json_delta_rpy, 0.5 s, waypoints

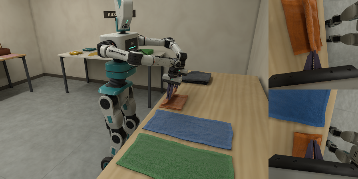R 487 -105 880, -13 0 -99, -99 -3 13, 5. L 479 123 880, -14 0 -99, -99 -3 14, 4. Base. Camera 847 -1324 1436, -43 83 -36, 89 45 -3

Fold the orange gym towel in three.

{"right": {"position": {"x": 26.4, "y": 0.9, "z": -24.2}, "rotation": {"roll": 0.0, "pitch": 4.4, "yaw": 0.0}, "grip": 0.00}, "left": {"position": {"x": 26.4, "y": 1.2, "z": -23.8}, "rotation": {"roll": -0.4, "pitch": 3.8, "yaw": -0.1}, "grip": 0.00}}
